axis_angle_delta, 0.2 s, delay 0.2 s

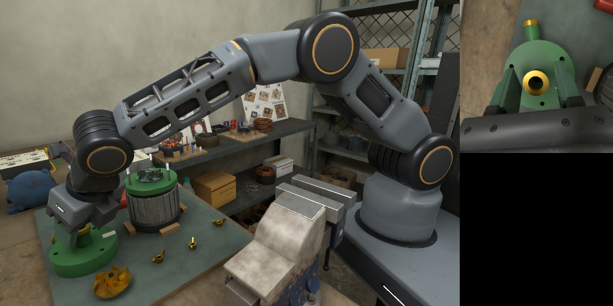R 690 -68 992, 39 -32 -86, -65 -76 -1, 46. Base. Camera 546 368 1259, -26 -90 -34, -96 29 -2

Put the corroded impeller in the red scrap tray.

position: -1.0 -0.5 6.5; rotation: 0.83 -0.50 -0.25 10.0; gripper: 3.0
base: 0.0 0.0 0.0
